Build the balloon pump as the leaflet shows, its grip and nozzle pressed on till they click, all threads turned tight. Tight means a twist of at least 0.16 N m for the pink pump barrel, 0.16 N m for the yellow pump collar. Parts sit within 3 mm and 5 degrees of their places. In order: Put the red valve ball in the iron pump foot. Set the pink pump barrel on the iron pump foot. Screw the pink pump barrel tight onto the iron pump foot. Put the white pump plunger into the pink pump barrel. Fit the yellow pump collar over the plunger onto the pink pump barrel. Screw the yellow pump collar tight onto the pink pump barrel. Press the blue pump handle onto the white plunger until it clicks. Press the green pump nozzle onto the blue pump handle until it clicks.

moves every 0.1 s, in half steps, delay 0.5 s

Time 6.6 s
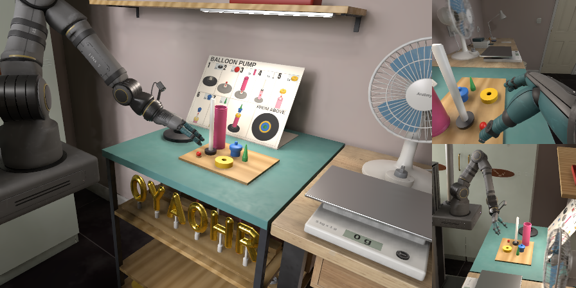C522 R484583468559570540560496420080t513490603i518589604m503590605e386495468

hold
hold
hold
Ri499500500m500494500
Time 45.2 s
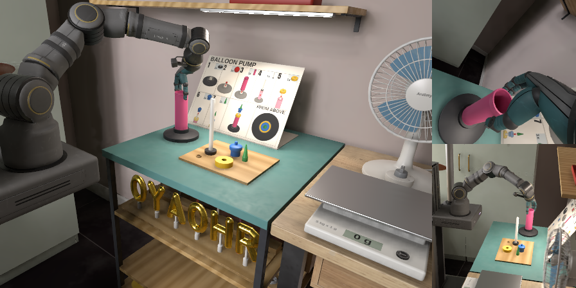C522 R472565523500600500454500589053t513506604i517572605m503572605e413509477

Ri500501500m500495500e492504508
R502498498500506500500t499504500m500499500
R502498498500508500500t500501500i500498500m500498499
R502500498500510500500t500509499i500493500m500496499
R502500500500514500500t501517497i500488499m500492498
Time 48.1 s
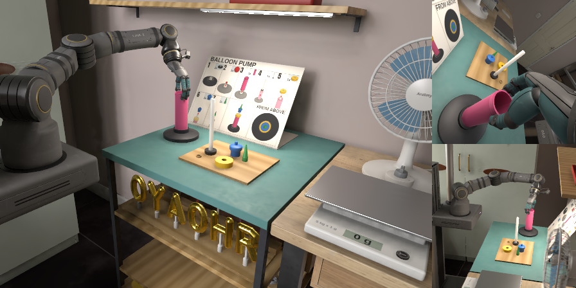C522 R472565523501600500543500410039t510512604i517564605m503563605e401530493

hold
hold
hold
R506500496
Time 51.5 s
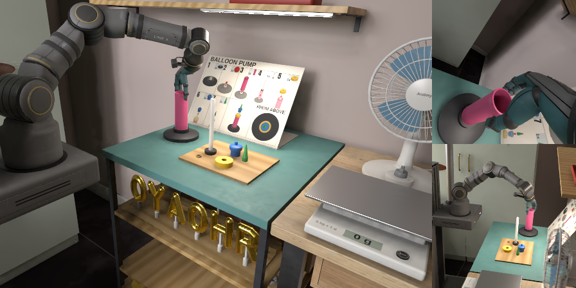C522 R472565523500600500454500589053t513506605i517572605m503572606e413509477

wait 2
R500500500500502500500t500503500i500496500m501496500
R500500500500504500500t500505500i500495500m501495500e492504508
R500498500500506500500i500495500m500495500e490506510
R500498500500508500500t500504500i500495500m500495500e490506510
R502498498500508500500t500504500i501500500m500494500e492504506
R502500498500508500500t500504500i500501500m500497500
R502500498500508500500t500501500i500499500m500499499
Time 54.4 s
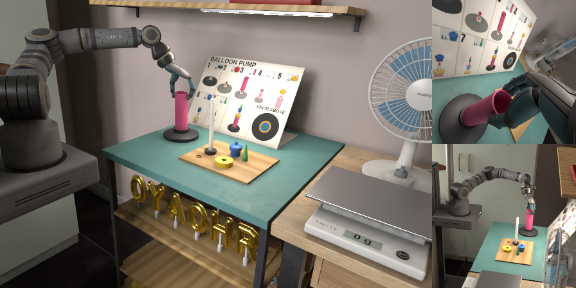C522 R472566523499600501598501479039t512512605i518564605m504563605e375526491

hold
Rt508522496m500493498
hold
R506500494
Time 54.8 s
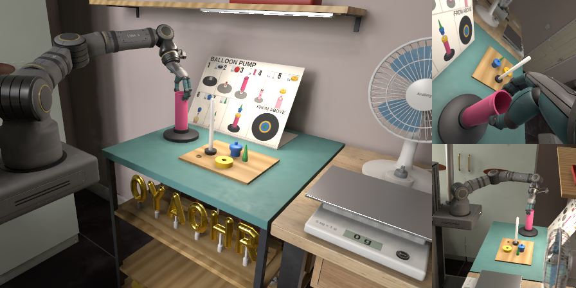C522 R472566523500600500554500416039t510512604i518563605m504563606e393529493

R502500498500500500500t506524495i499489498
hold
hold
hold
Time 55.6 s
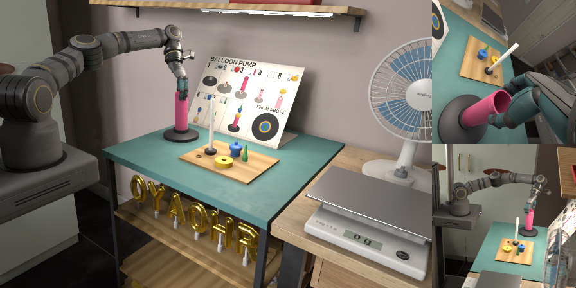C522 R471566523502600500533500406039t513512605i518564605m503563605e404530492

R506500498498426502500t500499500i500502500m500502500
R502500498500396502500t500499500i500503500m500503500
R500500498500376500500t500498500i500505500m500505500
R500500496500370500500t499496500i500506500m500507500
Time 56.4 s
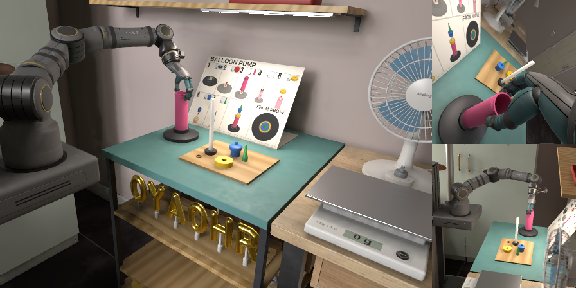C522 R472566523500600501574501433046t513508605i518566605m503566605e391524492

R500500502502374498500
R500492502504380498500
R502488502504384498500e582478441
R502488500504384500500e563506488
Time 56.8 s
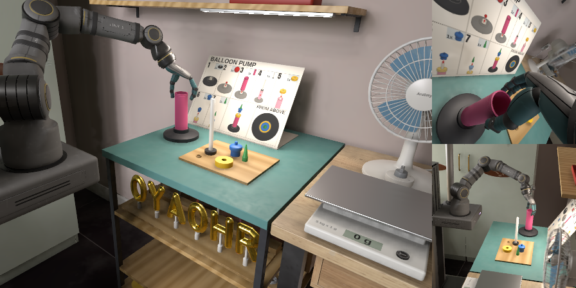C522 R472566523499600499600501507054t513505605i518572605m503572605e380508481

R502494502504378500500e555530532
R502496502504374502500
R504498502504376502500
R504498500504386502500e550596596
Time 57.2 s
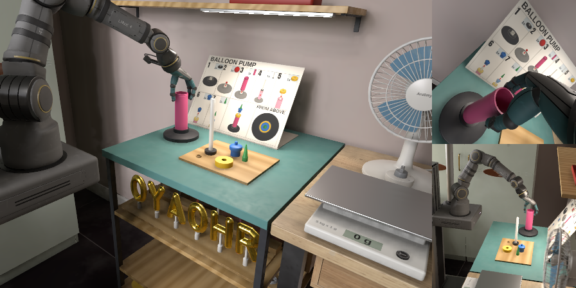C522 R472567522499600498568502573053t513506605i518572605m504572605e395491462

R500500500502412502500e537590582
R498500500502448500500
R498500500500478502500
R500500498
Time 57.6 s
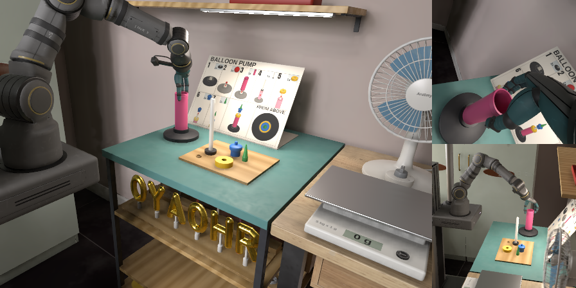C522 R471566523500600499502501600053t513506605i518572605m504572605e405495463

hold
R500500498500500500500
hold
hold
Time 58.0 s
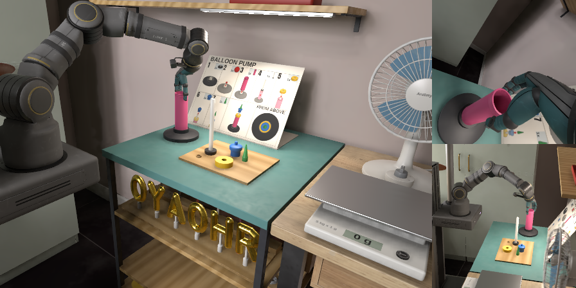C522 R472566523501600500455500590053t513506605i518572605m504572605e412508477

R502500500
Rt500504500i500494500m500495500
R502500500500504500500e496506508
R500500500500506500500t500504500m500495500e492508512
R500500500500506500500t500504500i500500501m500495500e490508512
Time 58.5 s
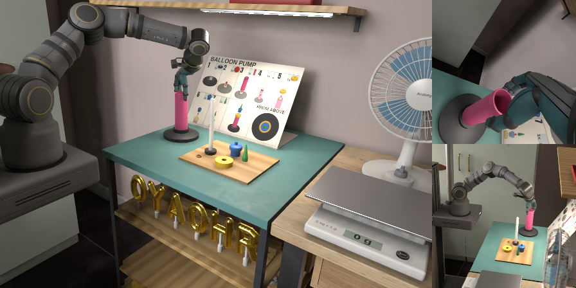C522 R471566522500600500454500589053t513506605i518572605m504572605e413509477

R500500498500506500500t500504500i500501500m500495500e492504508
R502498498500506500500t500504500m499500500
R502500498500508500500t500500499i500499500m500499500
R502500498500508500500t500507499i500494500m500496499
R500500500500514500500t501515498i500489499m500493498
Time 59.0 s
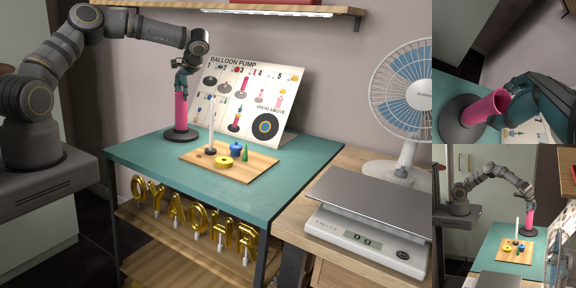C522 R471566523500600500456500590045t513510605i518568605m504568605e412510478

R500498500500524500500t501520497i499486498m500491498
R502498500500544500500
R502500500500568500500t502517497i499488498m500492498
R502500500498594500500t501514498i499490499m500493499
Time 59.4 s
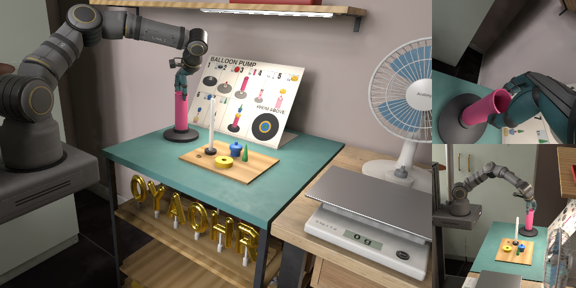C522 R472566523500600500459500591043t513512605i518569605m503567606e411510479

R502502500498614500500
R504502500498626500500
R504502500500632500500t501516497
R506502498500634500500t501519496i500489498m501493498
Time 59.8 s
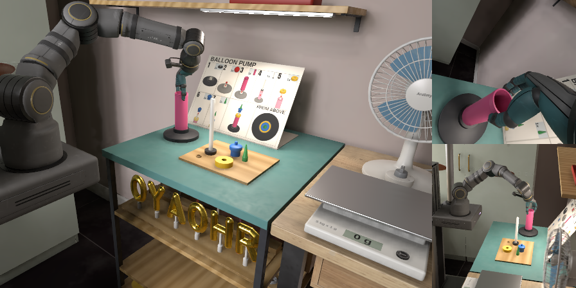C522 R471566523500600500473500596039t513514604i518566605m503565605e407508479

R506502498500636498500t501521495i500488497
R506502498498636498500t501522495i499487497m501493498
R506502500496636498500i499488498e470610553
R506504498496636500500e509574536
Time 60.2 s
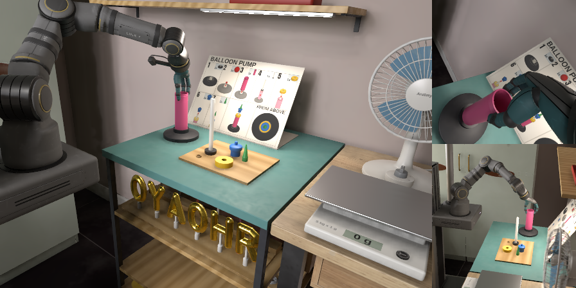C522 R471566523500600499535501594039t513513605i518566606m503564605e391505479

R506504496498636500500e547538526
R508502496498636498500e577520519
R508502494496636498500e607520516
R506502494496630500500e630518509
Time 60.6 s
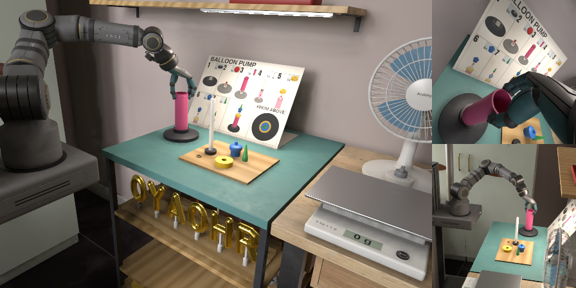C522 R472566523499600500592501538039t513512605i518565605m504563605e375517487

R506500494496620500500e644516496
R506500492498592500500t506523495i499490498
R506498492498554500500
hold
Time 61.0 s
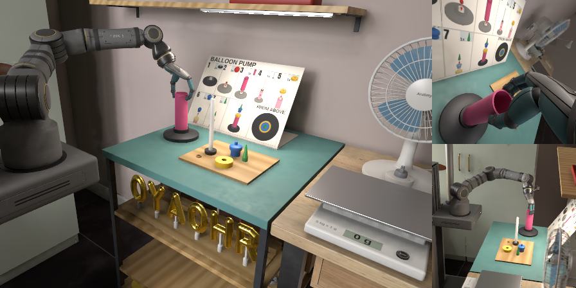C522 R471566523499600501591501459039t511512604i518564605m504563605e379527492

R504500494t508523495
hold
hold
R504500498500500500500
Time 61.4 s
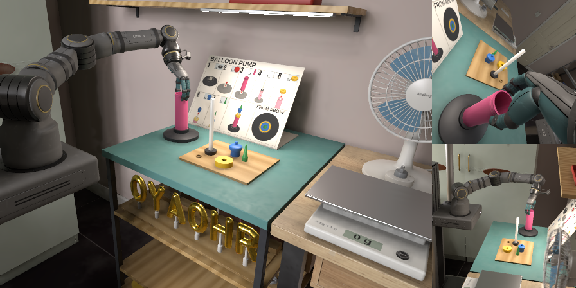C522 R472566523501600501542500409039t509512604i518564605m504564605e401530493

hold
hold
hold
hold
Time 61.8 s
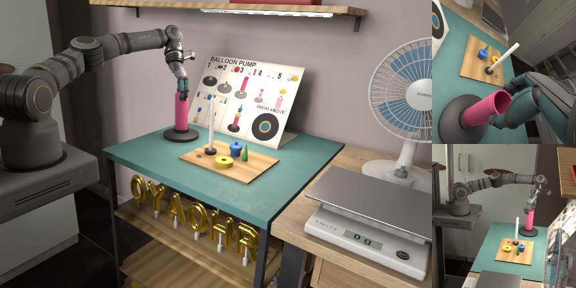C522 R472566523501600501533500406039t511512604i518564605m504564605e405531492

R506500494498498502500t504516498i499492499m500495499
R508500494498492504500t501505500i500498500m500498500
R508500494498476504500t500499500i500501500m500501500
R508500494498458502500t500499500i500502500m500502500
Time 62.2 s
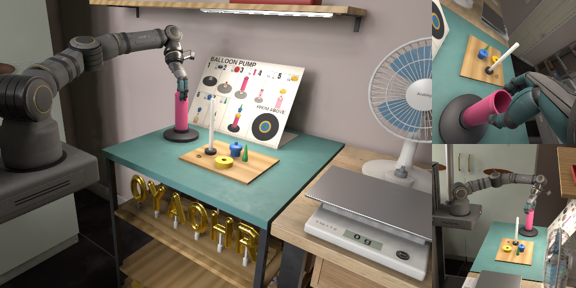C522 R471566523502600501533500406039t512513604i518564605m503564605e404530492

R504500496498432502500t501500500i500503500m500502500
R502500498500408502500t501500500i500503500m500503500
R500500498500392500500t500497500i500506500m500506500
R500500496500386500500
R500502496498386500500t500498500
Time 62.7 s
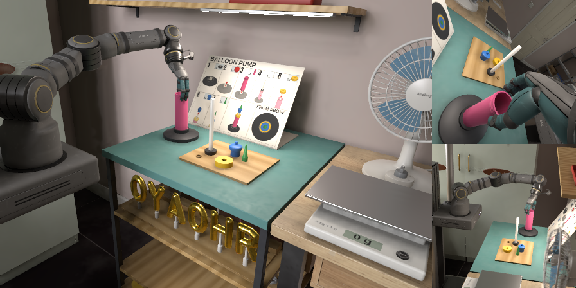C522 R472566523501600501541500409043t511509605i517565605m503565605e403530492

R500502500498386500500t500501500
R500502500500386498500
R500500500502386500500
R500502500502388500500
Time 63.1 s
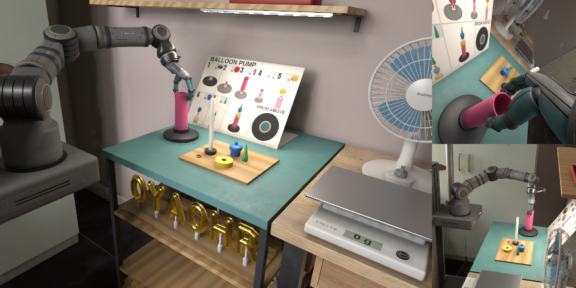C522 R472566523500600501582501443051t512506605i517570605m503569605e387524492

R500498502502388500500
R500494502502396498500e586442411
R500490502502410498500e566470443
R502492502502440498500e537490475
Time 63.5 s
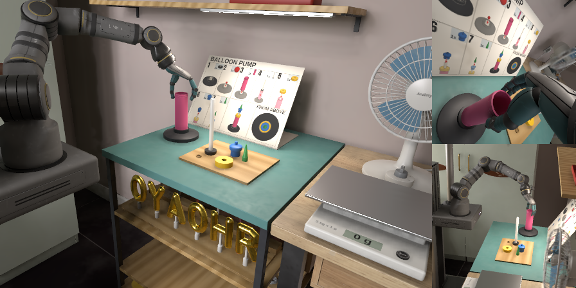C522 R472566523499600500600501509053t512506605i517572605m503571605e379509482

hold
hold
R500500498500498500500
hold
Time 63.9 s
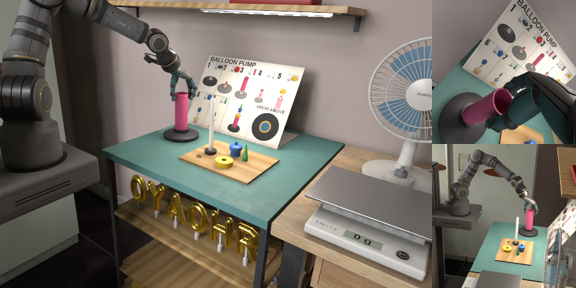C522 R472567523499600499573501568053t512506605i517572605m503571605e392493464

hold
R502500500500502500500t500503500i500497500m500497500
R502500500500504500500t500505500i500495500m500495500
R500500500500506500500i500495500e490504510
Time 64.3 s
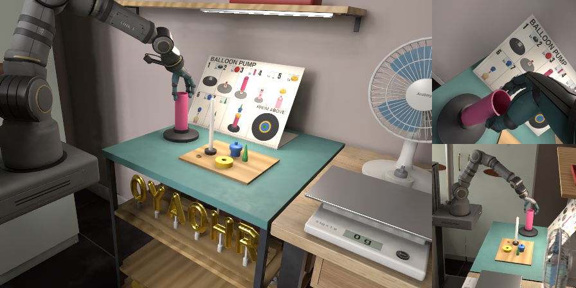C522 R472566523500600500559500581053t512506605i517572605m503571605e397491461

R500500500500508500500t500504500i500495500m500495500e485506513
Rt500504500i500495500m500495500e485506513
R502500500500506500500t500499500i500495500m500495500
R502500500500508500500i500501500m500495500
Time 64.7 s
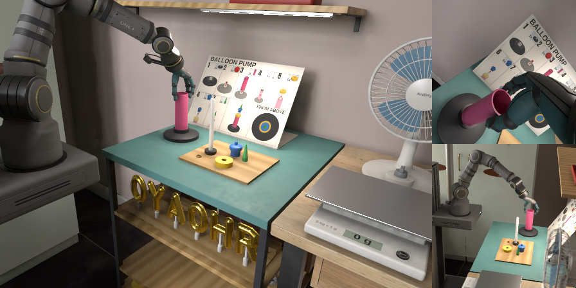C522 R472566523500600500559500581050t512507605i517571605m503570605e397491461

R502500500500512500500t501507499i500496499m500498499e485506513
R500502498500520500500t502517498i500492499m500497499
R500502498500532500500t502523496i500487498m500495498
R502502498500556502500
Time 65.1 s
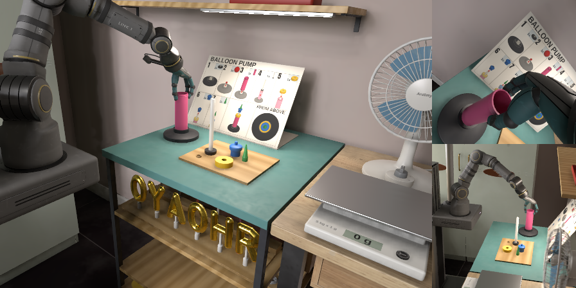C522 R472566523500600500562500578042t512511605i517566605m503564605e395492463

R504502500498578502500t503521496i499485497m501492498
R504500500498588500500
R504500500498584498500t503521496
R502500500500558498500m500494499
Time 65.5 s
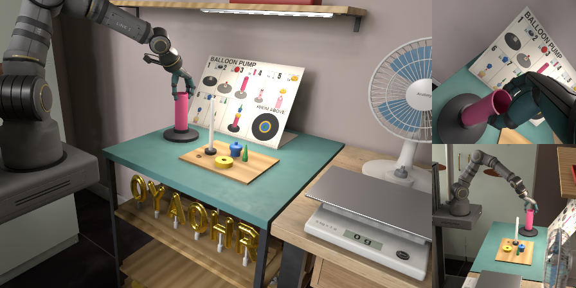C522 R472566523500600500569500572039t512512604i518565605m503563605e392493465

R502500500500530498500
hold
hold
hold
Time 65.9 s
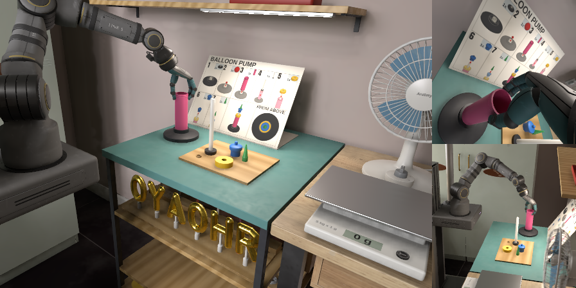C522 R472566522499600500593501536038t512512604i518564605m503562605e382501476

R504500500500518500500t504524495i499485497m501493498
R504500500500534500500t504526494i499484497m501492498
R504500500500546500500
R504502500500550500500
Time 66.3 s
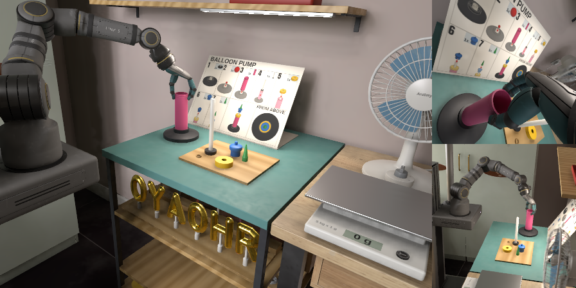C522 R472566523500600500598500517038t511512604i518564605m503562605e376509482

R504502498500548500500
R504500498498542500500t507526494
hold
R504500498500514500500
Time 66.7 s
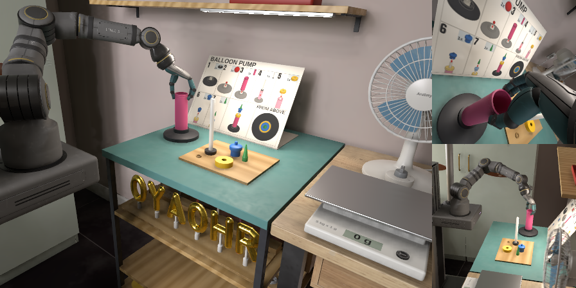C522 R472566523500600500600500506038t511512604i518563605m503562605e376512484

Rt509527493i499485496
hold
Rt510527493
R506500498500504502500
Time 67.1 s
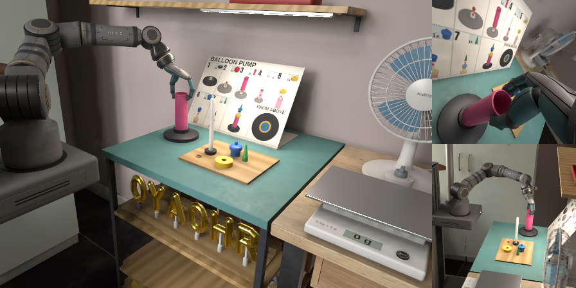C522 R472566523500600500598500479038t509512604i518563605m504562605e376520489

R506500498500516502500
R506500498500530500500t511527494
R504500498500538500500
R504500498500538500500
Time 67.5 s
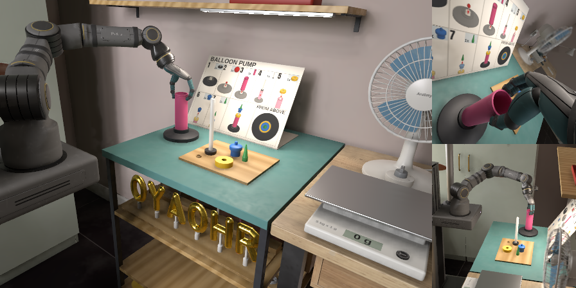C522 R472566523501600500597500476038t509512604i519563605m504562605e376522490

R506500498500528500500
Rt512528494
hold
Rt513528493
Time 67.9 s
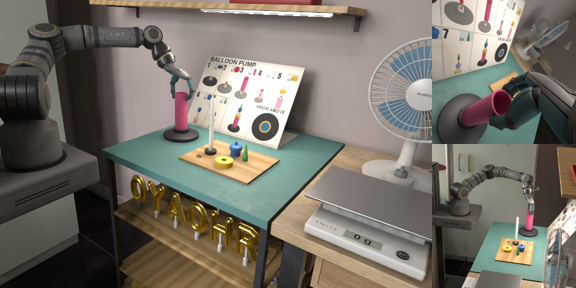C522 R472566523500600500594500466038t509511604i519562605m504562605e377523490

hold
Rt511521496i498489497m500495498
R504498498t504507500i499496500m500498500
R504498500t500499500i500501500m500501500
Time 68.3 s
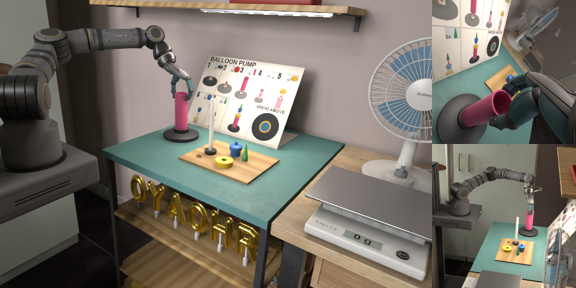C522 R472566522501600500589500454038t509511604i519562605m504562605e380526492

R504498500500500500500t500499500i500501500m500501500
Rt501499500i500502500m500502500
Rt501499500i500503500m500503500
R500494498t502496500i500506500m500507500
R498474496506504498500t504492500i500511500m500511500
R496450494512508494500t505490500i499512500m500513500
R488434488520512489500t503494500
R479430479527516485500t501498500
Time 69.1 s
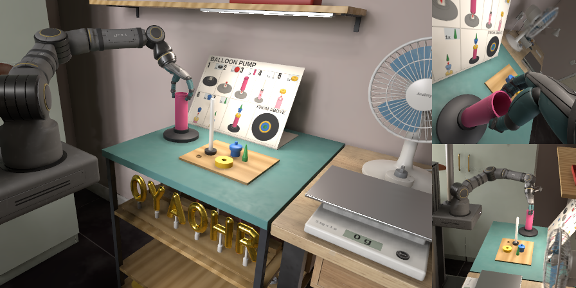C522 R472566523501600500589499454043t508508604i519564605m504563605e380526492

R477444467531518481500e435488477
R482462451533518479500t500501500
R499482430531518477500
R516492411531520477500
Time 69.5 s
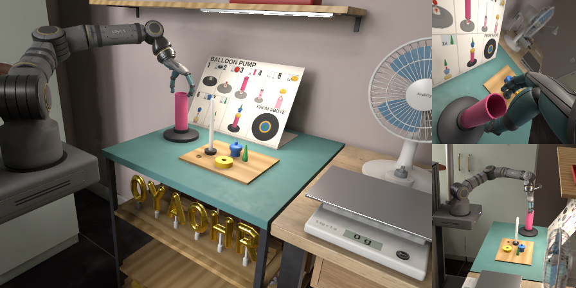C522 R471561522503600505587500451063t512500604i518576605m504576606e379525491

R532500395529522477500
R542504388527524477500
R548506388525524475500
R548508392523526475500e496502500
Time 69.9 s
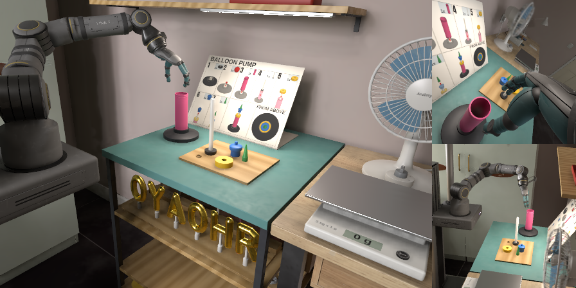C522 R468551517516596522582500443066t512499604i518578605m504579606e370521488

R546508402523526473500e502504504
R542510412521526473500e508506506
R541514430519524475500e512504508
R538518447517522477500
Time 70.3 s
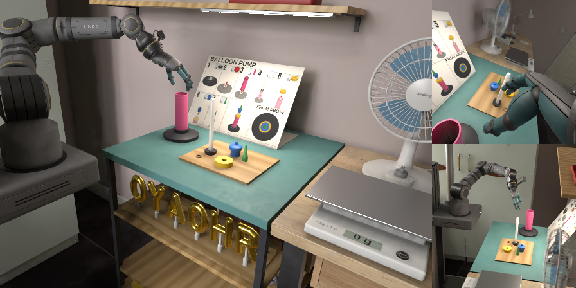C522 R474551499532587536574501432066t512500604i518578605m504579606e362520484

R535522471513518482500
R529522487509514486500
R520516497504508492500
R510508500
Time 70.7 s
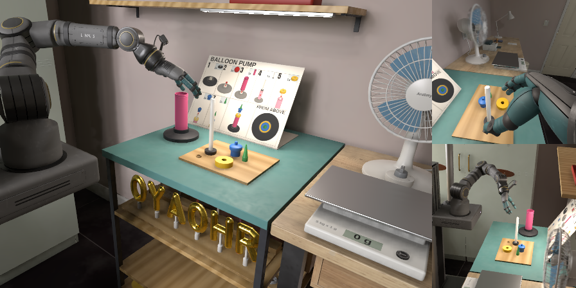C522 R482552482552575541562500422066t512500604i518578605m504579606e362520484

hold
hold
hold
hold
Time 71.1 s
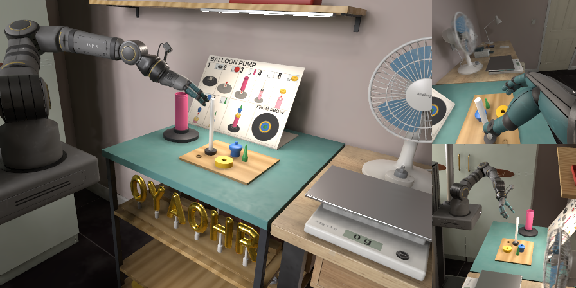C522 R488555477563566541554500416066t512500604i518578605m504579606e365521486

hold
R504500500
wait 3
R512510506t501504500i500497500m500498500
R523522515t501506500i500495500m500495500
R533532519i500495500
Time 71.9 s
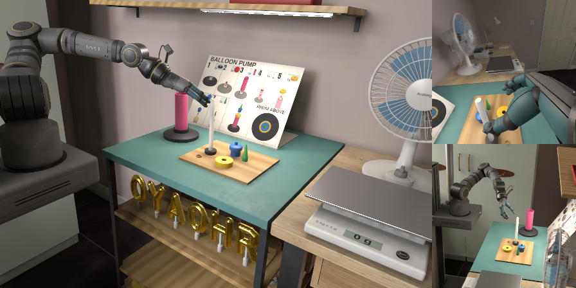C522 R489556477564565540553500415066t512500604i518578605m504579606e366522487

R535534521t500506500i500495500m500495500
R533532519t500506500i500495500m500495500
R529528517t500505500i500495500m500495500
R523522515t500505500i500495500m500495500
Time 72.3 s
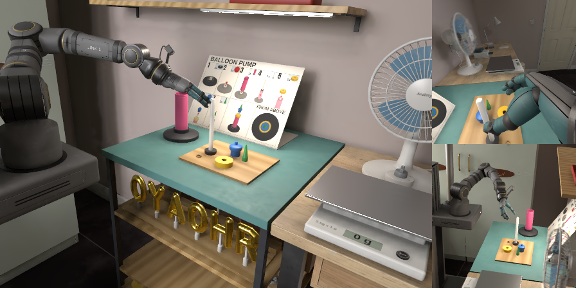C522 R490557478564565540553500415063t512501604i518577605m504578606e367522487

R520518511t500505500i500495500m500495500
R512510506i500495500m500495500
Rt500504500i500495500m500494500
Rt500504500i500495500m500494500
